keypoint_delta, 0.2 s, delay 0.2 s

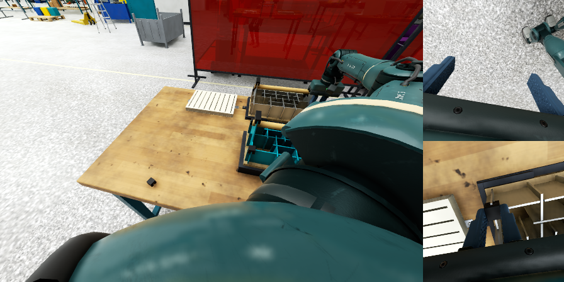R 477 403 573, 0 100 -1, -97 1 23, 21. L -494 243 -149, 0 100 1, 100 0 3, 110. Base. Head -41 48. Camera 506, 0 74 67, 100 0 0

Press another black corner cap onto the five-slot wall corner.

R501503500519501494478500505 L500501500 B500500500 E501500
